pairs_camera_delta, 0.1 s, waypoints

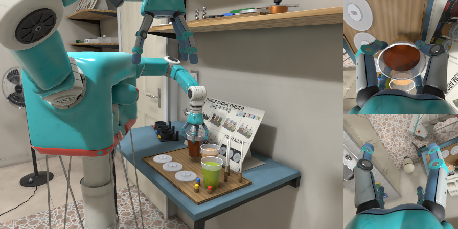R -17 -114 519, 0 97 25, 62 -20 76, 126, tips 0 -73 123, 72 0 123, 0 72 123, -72 0 123. L 110 112 1243, -1 97 26, 27 -25 93, 72, tips 0 46 123, 42 0 123, 0 -39 123, -42 0 123. Base. Camera 549, 0 -97 -25

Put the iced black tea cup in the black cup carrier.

R: position x=-1 y=+0 z=+0 ring ring_x=+0 ring_y=+0 ring_z=+0 | L: position x=-8 y=-20 z=+9 rotation rx=+0.0 ry=-0.1 rz=+0.0 grip=-15 thumb thumb_x=+0 thumb_y=-10 thumb_z=-1 index index_x=-21 index_y=+0 index_z=-5 middle middle_x=+0 middle_y=+18 middle_z=-5 ring ring_x=+22 ring_y=+0 ring_z=-4 | base forward=+0 left=+0 turn_left=-0.1
